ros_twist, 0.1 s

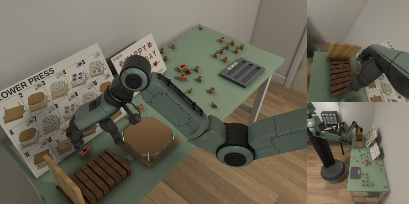R 139 707 179, 2 2 -100, -17 99 1, 89, tips 19 -4 149, 28 105 150, 5 104 150, -16 106 146. Base. Camera -359 512 823, 72 4 -69, 5 -100 -1

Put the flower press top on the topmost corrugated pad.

twist: {linear: {x: -0.106, y: 0.104, z: 0.043}, angular: {x: 0.00, y: 0.05, z: 0.71}}
gripper: {position: 0.073}
thumb: {thumb_x: 0.000, thumb_y: 0.032, thumb_z: 0.002}
index: {index_x: 0.000, index_y: -0.043, index_z: -0.001}
middle: {middle_x: 0.000, middle_y: -0.034, middle_z: 0.001}
ring: {ring_x: 0.000, ring_y: -0.037, ring_z: 0.001}
cmd_vel: {linear: {x: 0.000, y: 0.000}, angular: {z: 0.00}}
